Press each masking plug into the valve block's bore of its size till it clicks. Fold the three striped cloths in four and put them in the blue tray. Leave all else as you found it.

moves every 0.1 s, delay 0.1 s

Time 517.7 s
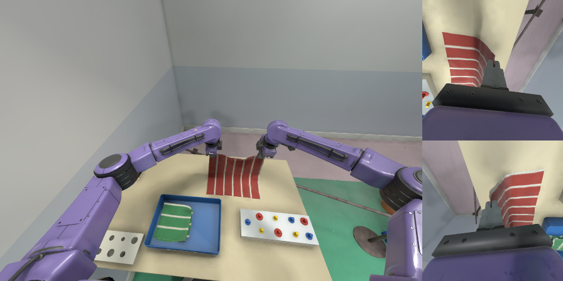C544 R562640366498597525491524403002e610572284 L501643370502597524509476597002e431589309 E503544

R502519525504500499500 L502519525504500499500
R501516522504500500500 L502516522504500499500
R501512517 L502512517
R501509512502500500500 L501508512503500500500
L500504507
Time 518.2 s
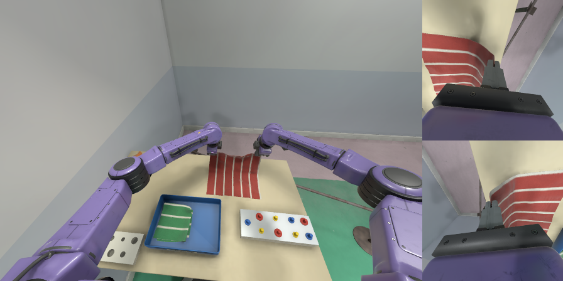C544 R563649377499595530492529405002e604578289 L502651381503596529509471595002e439592308 E503544

R500502502
L500500500
hold
hold
hold
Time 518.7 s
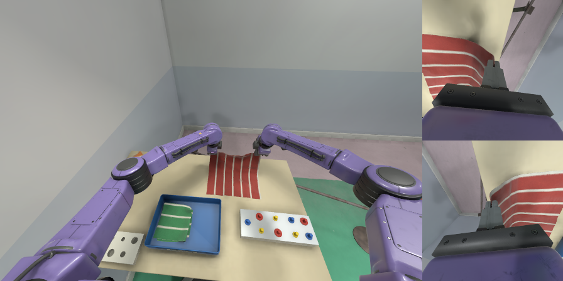C544 R563650378499595530492530405002e603578290 L502653383503595531509469595002e440592308 E503544

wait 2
R499500496 L500500497
R499500492501500500500 L499500493
R499501486 L499501488
R499502482 L498501483e483506498
R497504477501500500500 L497503479
